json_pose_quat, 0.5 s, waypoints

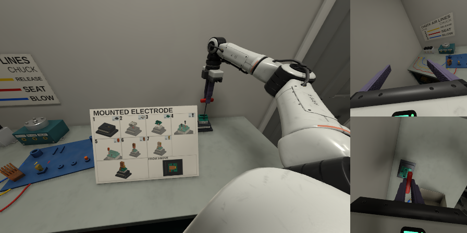R 455 -582 1088, 1 0 -100, -87 50 -1, 15. L 399 490 1341, 94 21 -27, 11 -93 -34, 128. Base. Head -42 34. Camera 136 -59 1374, 62 -55 -56, -67 -74 0
{"right": {"position": [0.455, -0.582, 1.088], "rotation": [0.004, -0.500, 0.866, -0.003], "gripper": 0.015}, "left": {"position": [0.399, 0.490, 1.341], "rotation": [0.173, -0.793, 0.057, -0.581], "gripper": 0.128}, "base": [0.000, 0.000, 0.000], "head": [-0.732, 0.593]}

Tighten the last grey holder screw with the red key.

{"right": {"rotation": [0.002, -0.878, 0.479, -0.001], "gripper": 0.000}, "head": [-0.730, 0.593]}
